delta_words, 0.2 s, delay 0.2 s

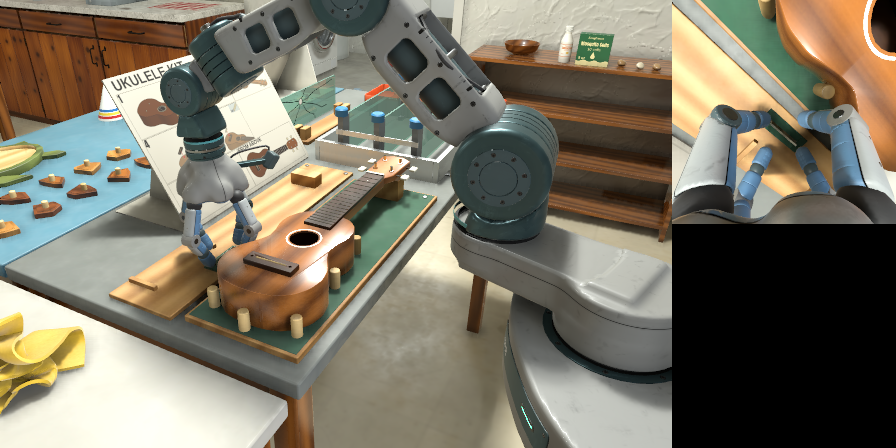R -189 470 784, 7 100 -3, -48 0 -88, 55, tips 0 -37 157, 37 0 157, 0 37 158, -37 0 157. Base. Camera 495, 0 48 88, 100 1 0

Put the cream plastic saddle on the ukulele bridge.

R right 0 tipaway 0 close 19t500511500i488500500m500488500r512500500 B500500500
